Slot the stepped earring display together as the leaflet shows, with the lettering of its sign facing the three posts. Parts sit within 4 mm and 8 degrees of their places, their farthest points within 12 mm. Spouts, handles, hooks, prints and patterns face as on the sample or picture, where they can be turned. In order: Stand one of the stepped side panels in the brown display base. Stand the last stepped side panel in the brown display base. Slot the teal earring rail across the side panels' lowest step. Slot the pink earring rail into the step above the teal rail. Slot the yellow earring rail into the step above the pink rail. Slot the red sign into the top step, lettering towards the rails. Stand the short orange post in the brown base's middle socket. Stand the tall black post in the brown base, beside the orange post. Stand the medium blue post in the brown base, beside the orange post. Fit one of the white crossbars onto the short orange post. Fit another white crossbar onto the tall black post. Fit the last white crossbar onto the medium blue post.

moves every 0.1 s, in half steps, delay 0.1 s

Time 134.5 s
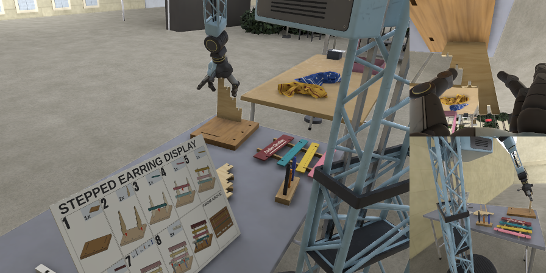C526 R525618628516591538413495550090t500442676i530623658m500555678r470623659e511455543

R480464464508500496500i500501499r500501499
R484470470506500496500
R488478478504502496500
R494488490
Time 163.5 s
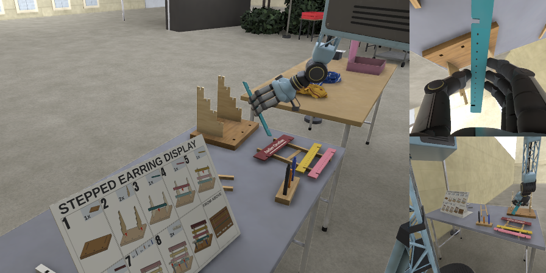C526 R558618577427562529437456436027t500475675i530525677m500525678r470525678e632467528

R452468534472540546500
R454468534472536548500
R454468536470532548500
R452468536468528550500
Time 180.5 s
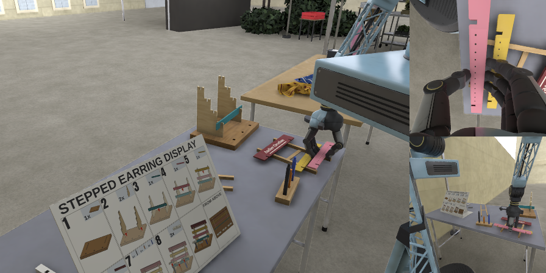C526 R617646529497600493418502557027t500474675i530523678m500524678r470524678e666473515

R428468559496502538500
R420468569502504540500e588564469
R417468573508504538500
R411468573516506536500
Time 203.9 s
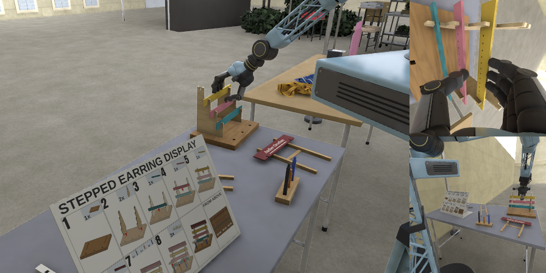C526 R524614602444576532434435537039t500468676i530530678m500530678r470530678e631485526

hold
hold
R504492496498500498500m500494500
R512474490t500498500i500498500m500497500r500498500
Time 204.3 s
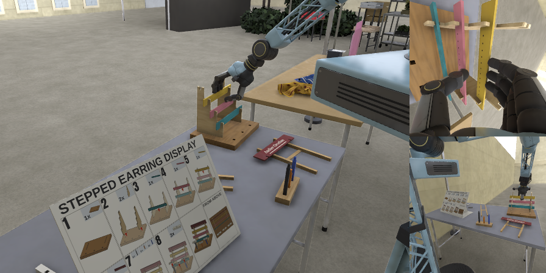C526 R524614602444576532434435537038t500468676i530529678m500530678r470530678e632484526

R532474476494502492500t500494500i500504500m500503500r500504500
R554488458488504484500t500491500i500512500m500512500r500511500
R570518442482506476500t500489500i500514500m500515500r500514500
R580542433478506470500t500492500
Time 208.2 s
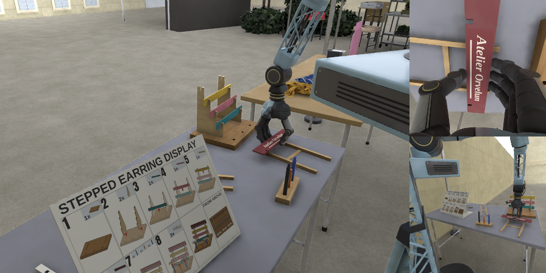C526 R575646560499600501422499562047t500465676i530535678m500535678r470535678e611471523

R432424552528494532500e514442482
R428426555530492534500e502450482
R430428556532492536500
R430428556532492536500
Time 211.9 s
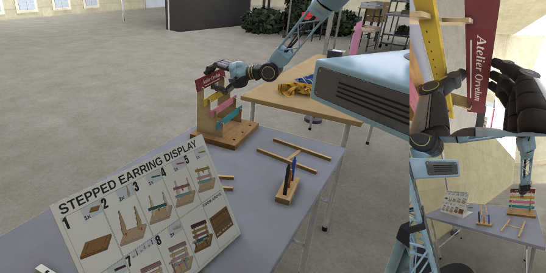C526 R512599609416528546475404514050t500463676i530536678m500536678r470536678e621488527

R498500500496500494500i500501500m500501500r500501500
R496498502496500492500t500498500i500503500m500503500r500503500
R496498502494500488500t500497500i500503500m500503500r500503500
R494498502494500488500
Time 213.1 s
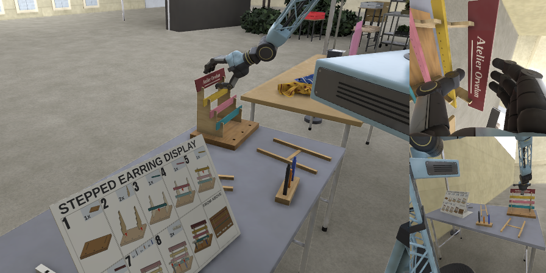C526 R515596607430561538447420529057t500459676i530539678m500539678r470539678e612466522

R504492498488500478500e416450473
R502490498490500482500e396452467
R500490496490500482500e402462467
R502494498492500486500e432478474
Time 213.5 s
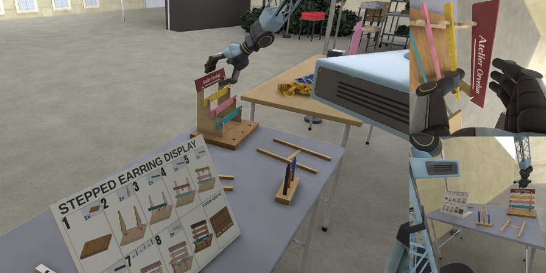C526 R516594606440573533436432535058t500459676i530539678m500539678r470539678e595457516

hold
hold
R500500500
hold
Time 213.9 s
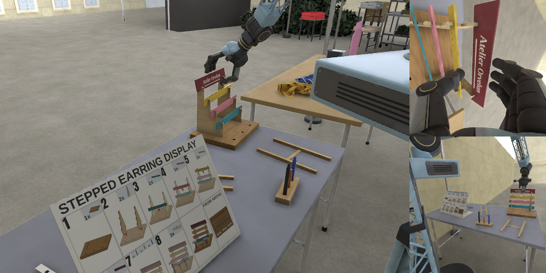C526 R517594606444576531433436537058t500459676i530539678m500539678r470539678e591456515

hold
hold
R498508500
R496516500500502500500
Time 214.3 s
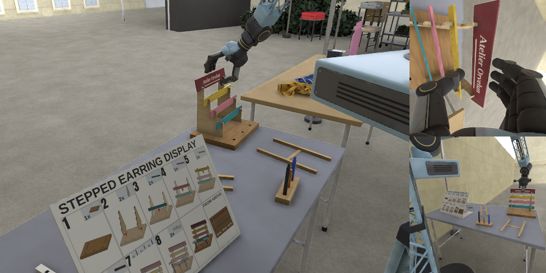C526 R516594606444576531433436537058t500459676i530539678m500539678r470539678e591457515

R500514498
R508506494
R512504492
R510506494
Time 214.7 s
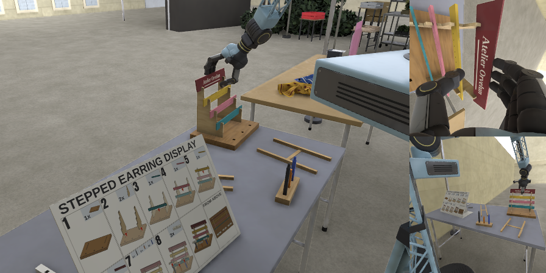C526 R517596605444576532434435538059t500459676i530540678m500541678r470540678e592457516

R506510498m500498499
R504510498
R502508498500500498500m500499500
R502510498
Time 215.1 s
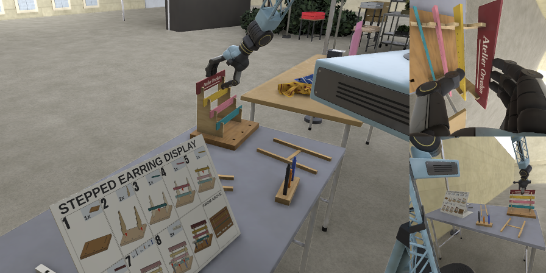C526 R518598605444577532433436538057t500459676i530540678m500539678r470540678e593458516

R500512498498500498500
R500514500
R500514500i500498500r500498500
R500514498i500497500r500497500
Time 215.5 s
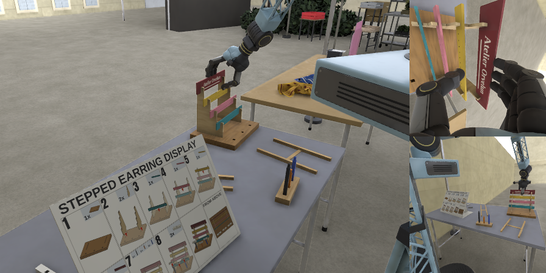C526 R518598605444577532433436538060t500459676i530542678m500542678r470542678e593459516

Ri500496500m500497500r500496500
hold
R500512498498500496500i500495500m500496500r500495500
hold
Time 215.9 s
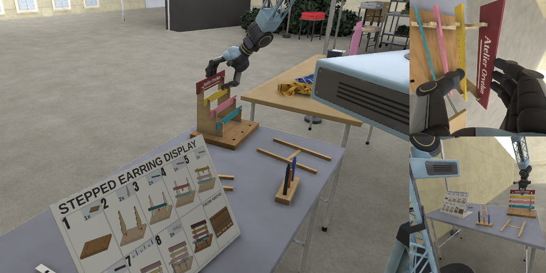C526 R518598605444576532433435538060t500459676i530542678m500542678r470542678e593459516

R500510498i500494500m500495500r500494500
R504496498498500498500
R506480496i500494500m500495500r500494500
R508468496500500500500r500495499
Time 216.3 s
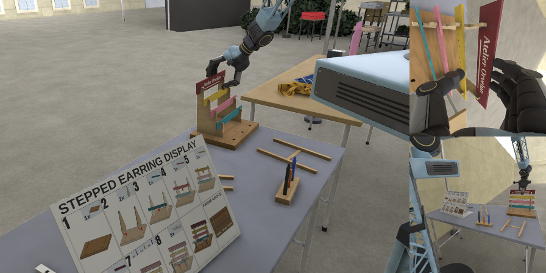C526 R519597605444577532433436538056t500459676i530537678m500538678r470538678e593457515

R506462494i500500499m500501500r500500499
R506478498i500503500r500503500
R500492500
hold
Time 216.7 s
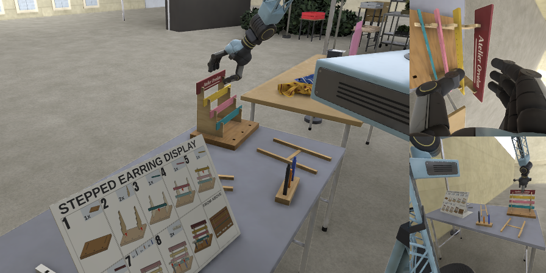C526 R520592604444576532433436538056t500459676i530538678m500538678r470538678e593453514

Rm500501500
hold
hold
Rt500497501i500505501m500503501r500505501
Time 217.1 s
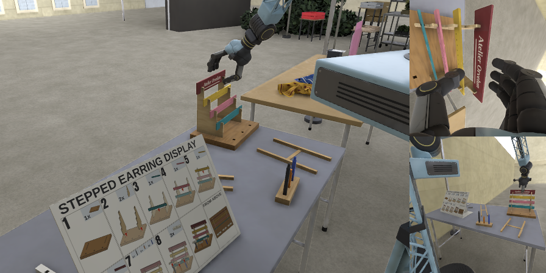C526 R520592604444577532433436538057t500459676i530539678m500539678r470539678e593453514

Rt500485504i500520502m500515503r500520502
Rt500466505i500552498m500533504r500552498
Rt500454500i500571485m500539501r500571485
Rt500461497i500564478m500537497r500564478
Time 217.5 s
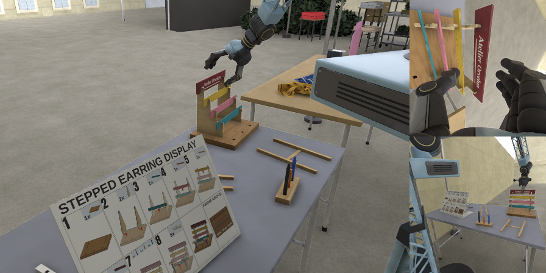C526 R520592604444577532433436538112t500432681i530584679m500567683r470584679e593453514

Rt500477495i500539479m500523495r500539479
Rt500489497i500518487r500517488
Rt500495498r500507494
hold
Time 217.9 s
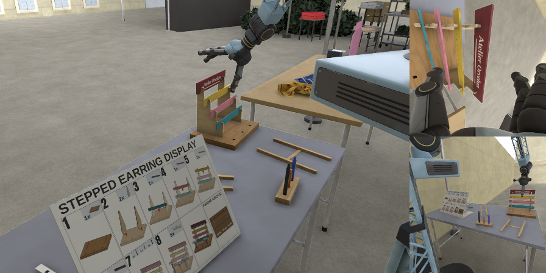C526 R520592604444577532433436538152t500408677i530624657m500590678r470623658e593453514

R506502488t500503499m500496500
R514508468498500496500t500506499m500493500
R526512444496500492500t500509499m500490500e518474492
R533518420494498490500t500510499m500490500
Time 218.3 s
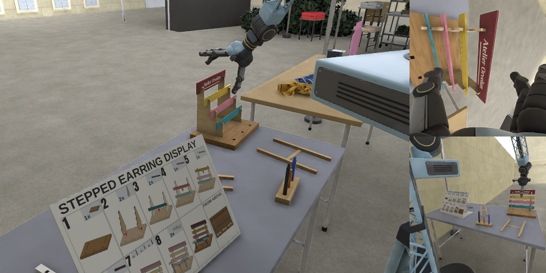C526 R523593597446579531432438539146t500414676i530625657m500583678r470625657e596450513

R543522404494498488500t500510500m500489500
R547526396492498486500t500508500m500489500e530466486
R541524408492500486500t500507500m500489500e526474490
R530520430494500490500t500506500m500489500
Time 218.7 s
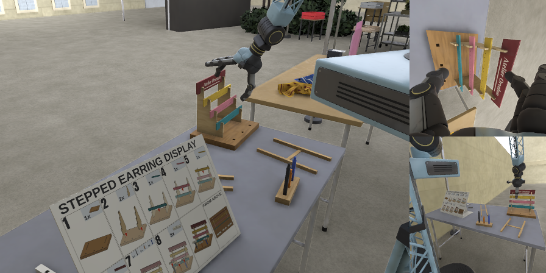C526 R532599577454584527426447541122t500424676i530625657m500570678r470625657e604443511

R522514448496498492500t500507500m500488500
R522514454496498494500t500507500m500488500
R518512454496500494500t500508499m500488500
R522516446494500494500t500508499m500488500e472482486
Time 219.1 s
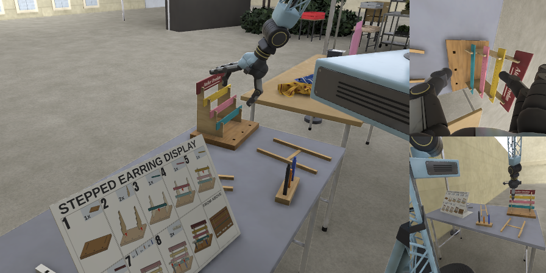C526 R537601567458587524423451542101t500432676i530625657m500556678r470625657e610442511

R528520432494498492500t500509500m500488500e434470472
R529520422494498490500t500509500m500488500e426470467
R537524410494500486500t500510500m500488500e426474465
R547528400494500484500t500510500m500488500e422478465
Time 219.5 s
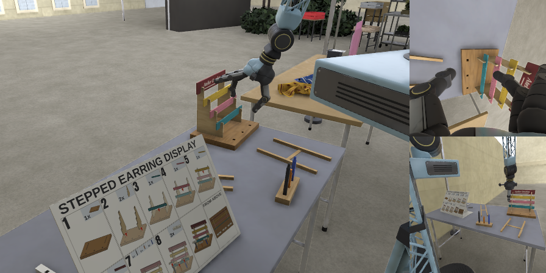C526 R544606551464591520420458543078t500441676i530625657m500542678r470625657e594435504

R549530394492498484500t500510500m500488500e422484465
R547528392492498484500t500509500m500488500
R547530390490498484500t500510500m500488500
R549530392490498484500t500511500m500490500
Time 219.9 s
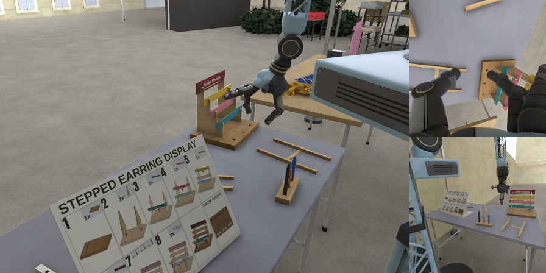C526 R555612528473595515416469544054t500451676i530625657m500528678r470625657e577433496

R549532392490498484500t500512500m500495500
R547532390492500484500t500512500m500496500
R545534392492500484500t500512500
R547538394492498484500t500513500e414540473
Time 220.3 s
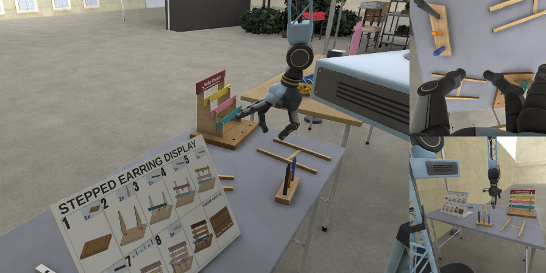C526 R565619504483598509413481545035t500464676i530625657m500522678r470625657e561437490

R545540402492498484500t500512500e416552475
R541542410492498486500t500504499i500499501m500493498r500499501e422558479
R532540430494500490500t500501500i500499500m500500499r500500501
R522534454496500492500t500503500i500499500m500501500
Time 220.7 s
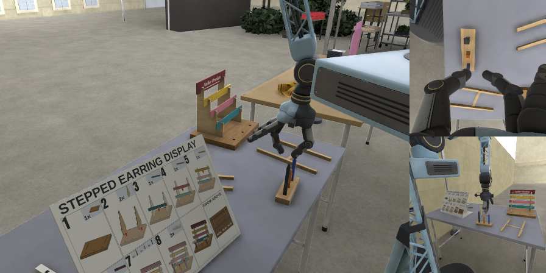C526 R574628485492600504411491545022t500473676i530624658m500518677r470625657e544449486

R512520476t500505499i500499500m500496499r500499501
Rt500511496i500495504m500486495r500495504
Rt500501500i500502499m500502501r500501499
R500500500t500500501i500502499m500506502r500504496
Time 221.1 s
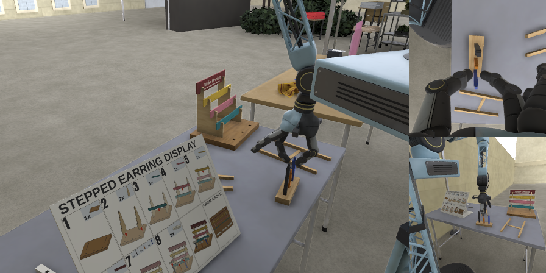C526 R576630482494600503411493545009t500480674i530622659m500511675r470619662e541453485

Rt500497502r500505496
Rr500505496
hold
Rr500501498
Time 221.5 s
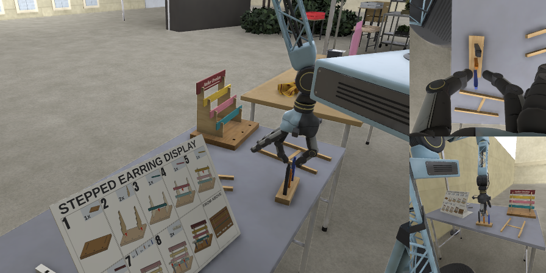C526 R576631482494600503411494545021t500477676i530625657m500521678r470624658e541453485

Rr500501499
R500516498r500502498
R500536494498500500500t500501500m500499500r500503497
R500544494t500504500m500496500
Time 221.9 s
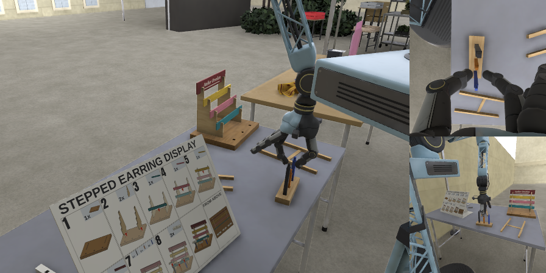C526 R575634481494600502411494545021t500477676i530625657m500521678r470622659e539457486

R502540498t500505500m500495500
R500524500t500505500m500495500
R500510500t500505500m500495500
Rt500505500m500495500
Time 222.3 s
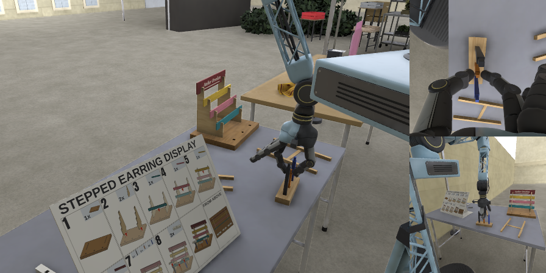C526 R576640481494600502411494545011t500482676i530625657m500516678r470621661e537464488

Rt500505500m500495500
Rt500501499m500498499
Rt500509496i500497502m500485493r500502498
Rt500516492i500494505m500473486r500498501
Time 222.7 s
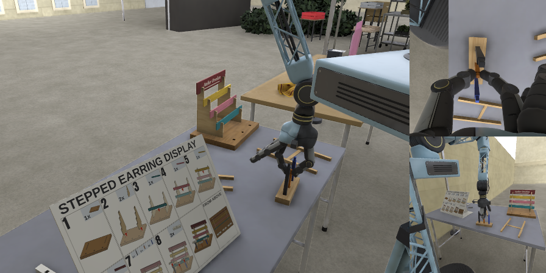C526 R576640481494600502411494545006t500484676i530624658m500513678r470620661e537464488

Rt500522489i500493506m500467481r500495504
R500498500t500518491i500492506m500473486r500494505
R500486500t500517492i500492506m500476487r500496503
R500470500i500492506m500476488
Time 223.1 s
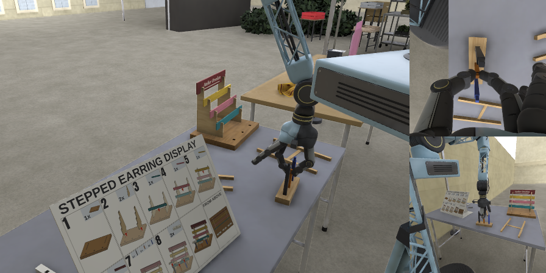C526 R575639481494600502411494545002t500485675i530615665m500511677r470612667e538463487

R492456508500496500500i500492505
R478450522500490500500i500492505r500499501
R452460546500478500500
R428474571500464500500i500493504
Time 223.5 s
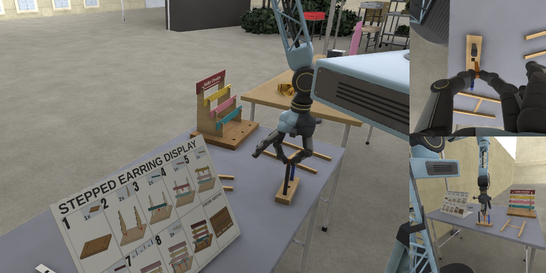C526 R570630486494600502407494537002t500485675i530606671m500511677r470611668e544450485

R423486579498460498500
R433492574498464498500
R442494568500468500500e574488547
R452496560500472502500e578498551
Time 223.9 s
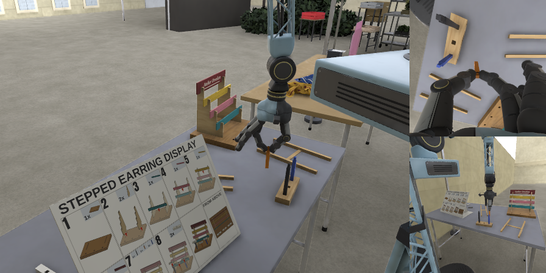C526 R556627502496600500401496510002t500485675i530601673m500511677r470609669e558444493

R462500550500478502500e588508557
R468502550500478502500e592514559
R470500548500480502500e580518551
R470500546500480502500e566522542
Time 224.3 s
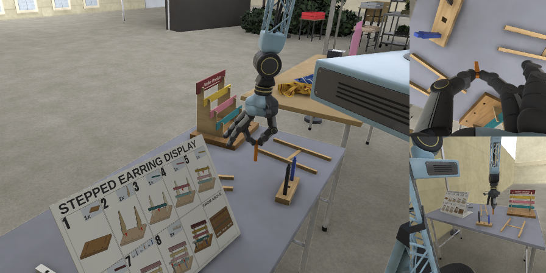C526 R548627513496600500400496494002t500485675i530601673m500511677r470609669e576446505

R466502558500474502500e570532544
R465502576500466502500e582544549
R469502590500462502500
R471504604500458502500
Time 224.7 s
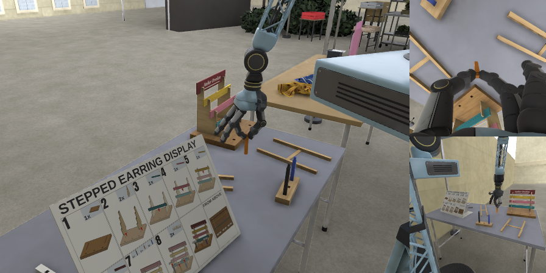C526 R541628528496600499405496470002t500485675i530601673m500511677r470609669e593455515

R475504618500452502500
R487504626500450502500
R499504628500452502500
R507504626500452502500
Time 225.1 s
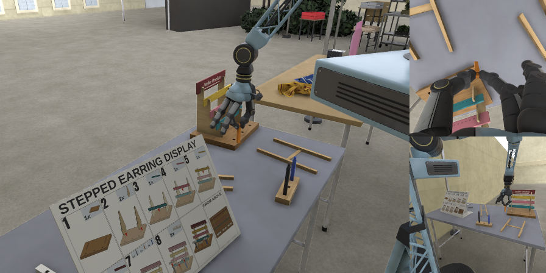C526 R538628555497600496421495438002t500485675i530601673m500511677r470609669e609473524

R513504624500454504500e544582522
R517504616502458504500e532578518
R519504602502464502500e516568512
R513506574502472502500
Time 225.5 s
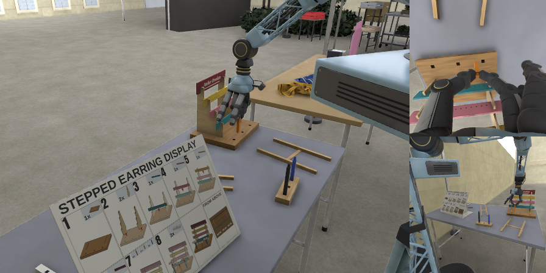C526 R542629580497600494444493417002t500485675i530601673m500511677r470609669e617490528

R506510546502482500500
R502512520
R498510504
R498506498502500500500
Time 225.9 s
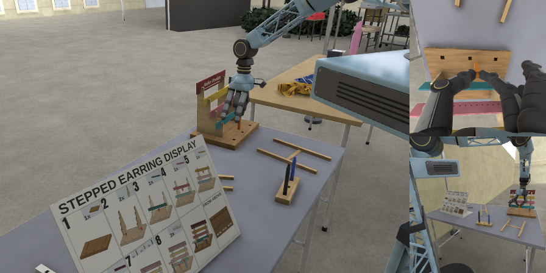C526 R543631586497600494451493413002t500485675i530601673m500511677r470609669e616496528

hold
hold
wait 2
R502500500
R504500502
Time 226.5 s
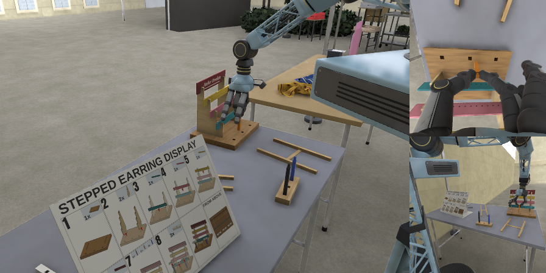C526 R543631586497600495451494413002t500485675i530601673m500511677r470609669e616496528

R508502504
R508502506
R508502506
R508502506
